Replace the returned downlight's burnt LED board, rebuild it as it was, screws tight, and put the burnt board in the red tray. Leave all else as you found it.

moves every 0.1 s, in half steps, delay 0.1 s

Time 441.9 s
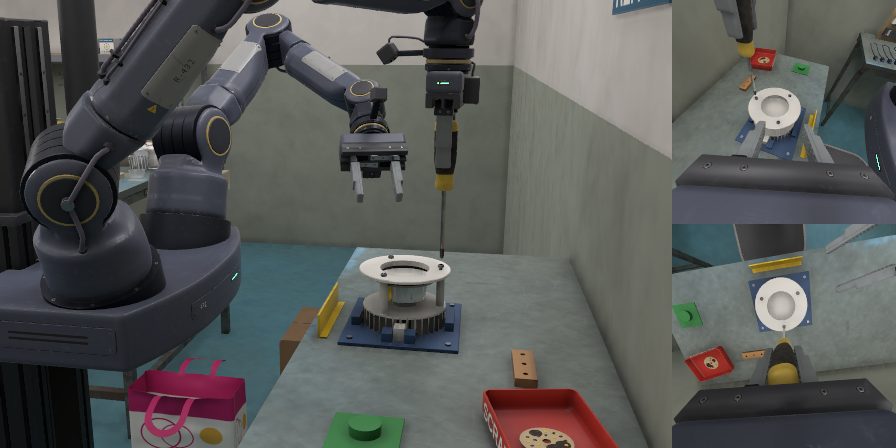C513 R536536503499600500525500597029e471471459 L515554531507557418400500491052e463491634

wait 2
R497506497500462500500
R497512497500430500500
R497516497500442500500
R496514498500486500500
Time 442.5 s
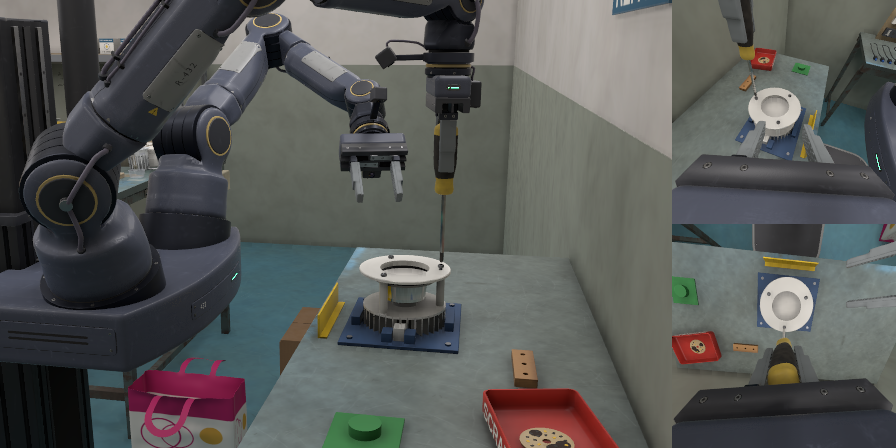C513 R536537502499600500495500600029e472472458 L515554531507557418400500491052e463491634

R498508499502544501500
R498504499502592501500
R498504499500614500500e486486525
R496504498500622500500
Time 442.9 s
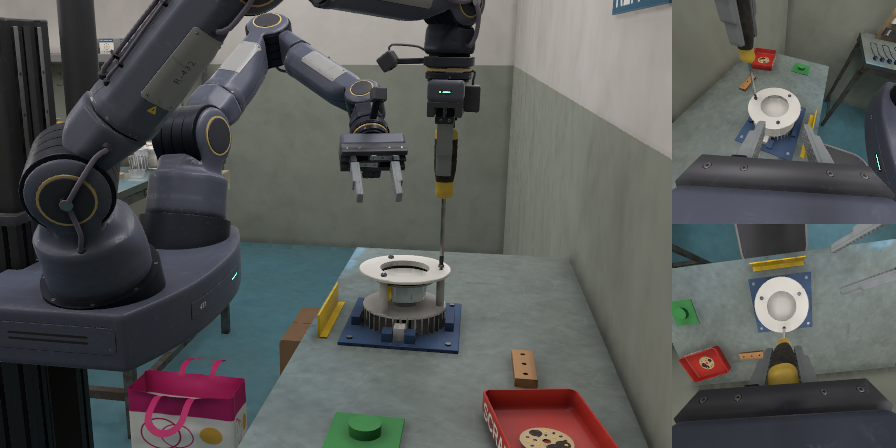C513 R536538502499600501533500595029e472471459 L515554531507557418400500491052e463491634

R496504498500620500500
R496502498500622500500
R498502499500624500500
R498502499500622500500
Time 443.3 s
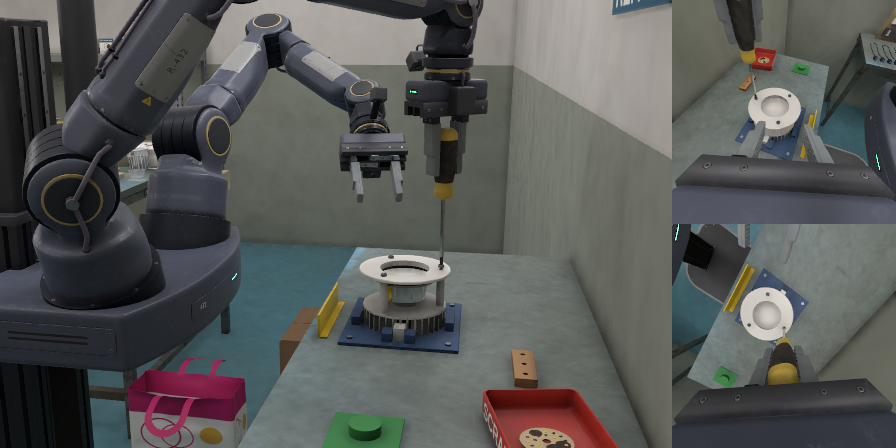C513 R536539503500600501592500539029e469468463 L515554531507557418400500491052e463491634

R499502497500622500500
R497502497500622500500
R497502497500620500500
R497502497500622500500
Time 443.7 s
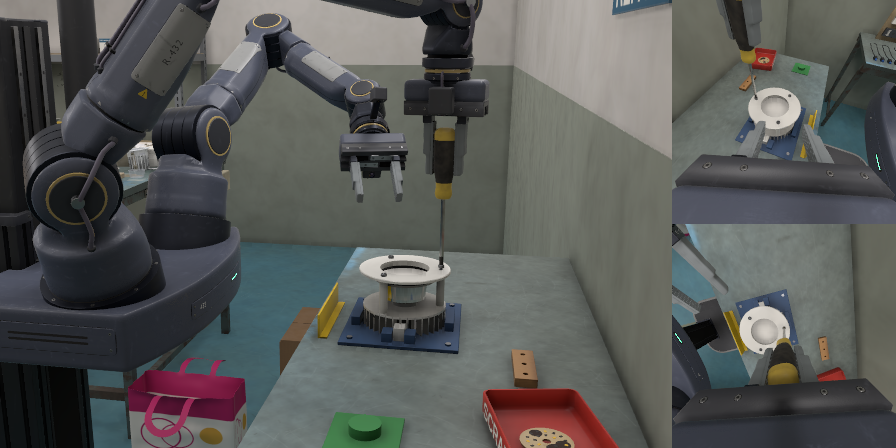C513 R536539503500600501589500455029e467466468 L515554532507557418400500491052e463491634

R498502499500620500500
R498502499500622500500
R496502498500624500500
R497504497500620500500
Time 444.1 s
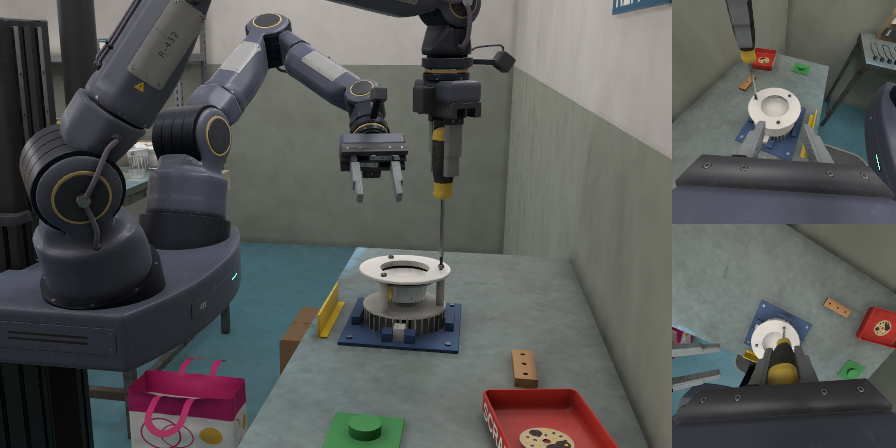C513 R536539503501600501525500403029e464465473 L515554531507557418400500491052e463491634

R497504497500620500500
R497504497500620500500e492500541
R497504497500624500500
R496504498498620499500
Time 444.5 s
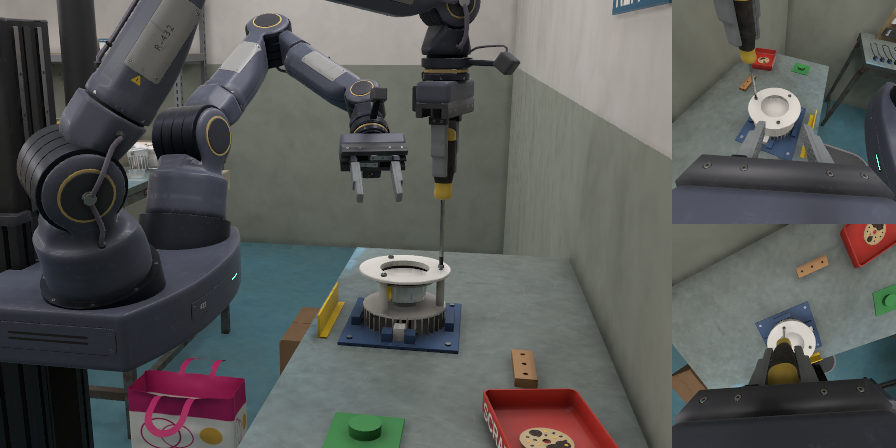C513 R536539502501600500435501424029e462464481 L515554532507557418400500491052e463491634

R496504498500622500500
R497504497500622500500
R497504497500620500500
R496504498499622502500
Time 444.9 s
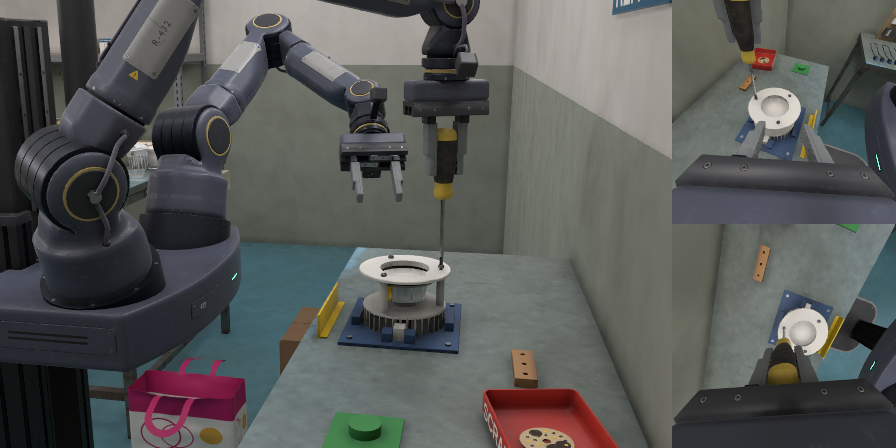C513 R536539502501600500401501487029e460464486 L515554531507557418400500491052e463491634

R496504498499622502500
R496504498497620501500
R496504498498622499500
R496504498500614500500
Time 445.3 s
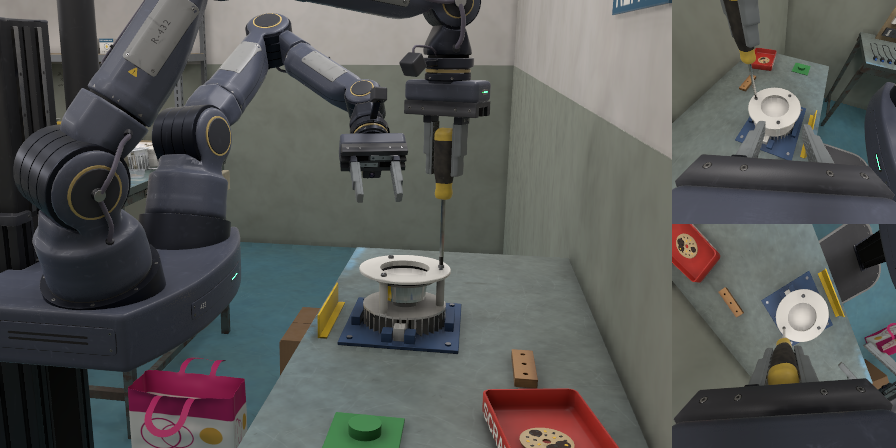C513 R536539503500600500425500566029e460466493 L515554531507557418400500491052e463491634

R497504497500576500500
hold
hold
hold
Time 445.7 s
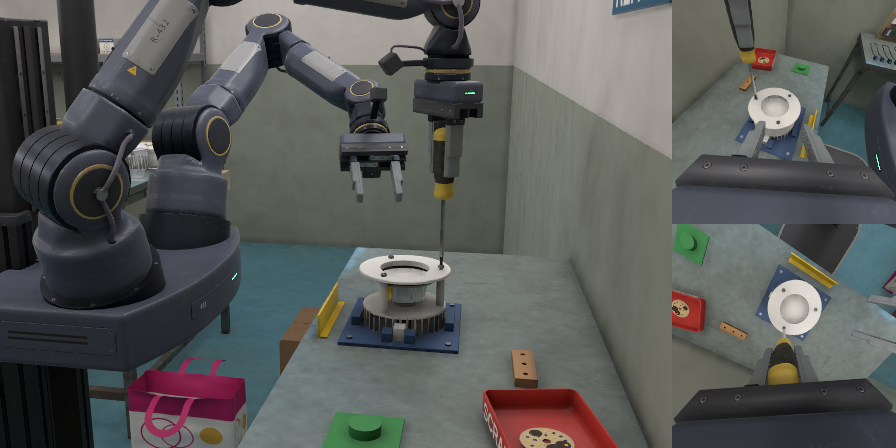C513 R536539503500600500460500592029e459467497 L515554532507557418400500491052e463491634

R498496499
R498488499497494501500
R498488499498452499500
R498492499500406500500
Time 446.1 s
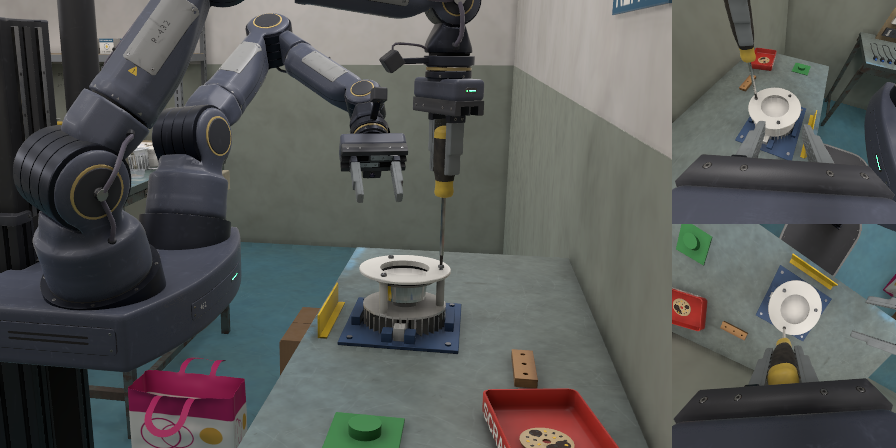C513 R536538503499600499456500590029e459467497 L515554531507557418400500491052e463491634

R497496497500380500500
R498498499500374500500
R496498498500374500500
R498498499500376500500e506496472
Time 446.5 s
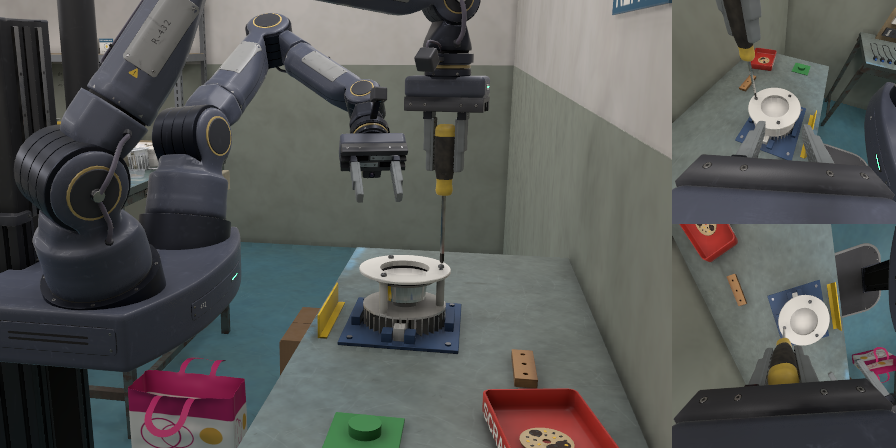C513 R536537503500600499404500527029e460465491 L515554531507557418400500491052e463491634

R498498499500374500500
R498498499500376500500
R496496498500376500500
R496498498500374500500
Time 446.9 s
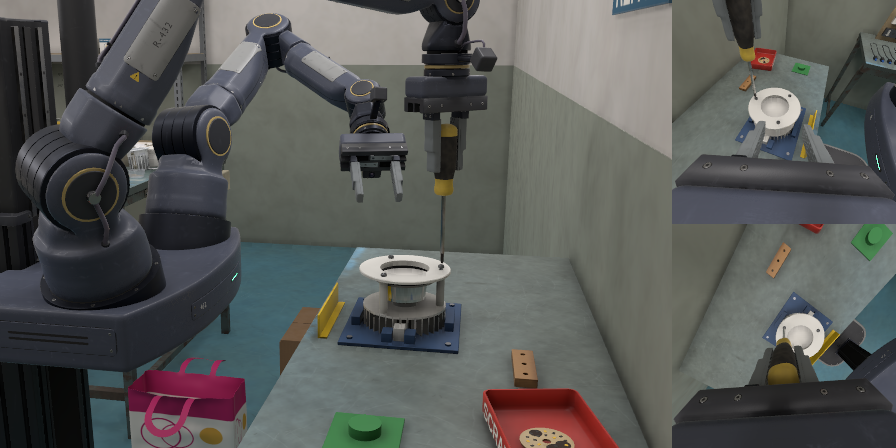C513 R536537503501600499418500442029e461464484 L515554532507557418400500491052e463491634

R498498499500372500500
R498498499500376500500
R498498499500374500500
R496498498500374500500
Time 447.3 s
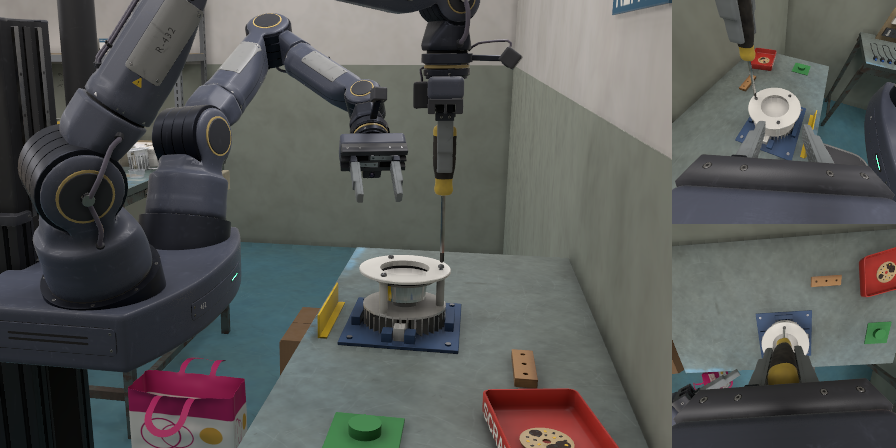C513 R536537503501600500495500400029e463464477 L515554531507557418400500491052e463491634

R496498498498374499500
R496498498498374499500
R498498499500378500500
R498498499500376500500
